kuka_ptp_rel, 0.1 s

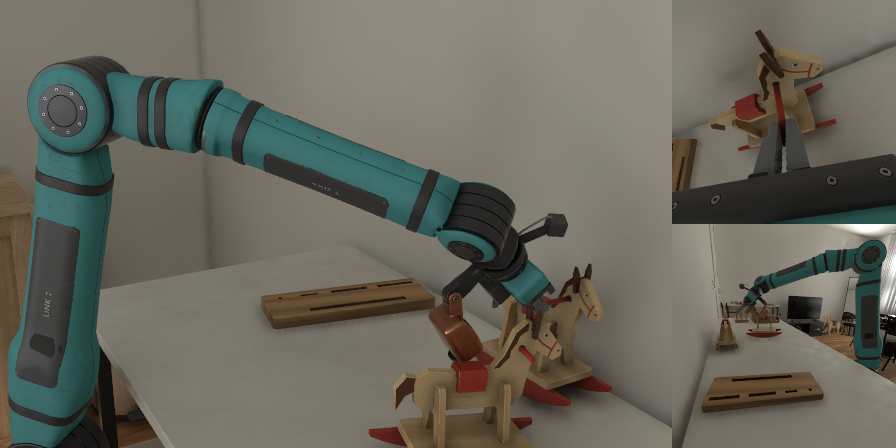R joints 62 6 102 47 53 123, 523 -586 937, 70 -8 -71, -36 -90 -26, 7. Camera -505 -1079 1410, 72 62 -30, 65 -76 0

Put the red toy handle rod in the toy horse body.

PTP_REL {A1 -0.04, A2 0.07, A3 -0.06, A4 0.00, A5 -0.04, A6 0.02}
GRIP(0.0)
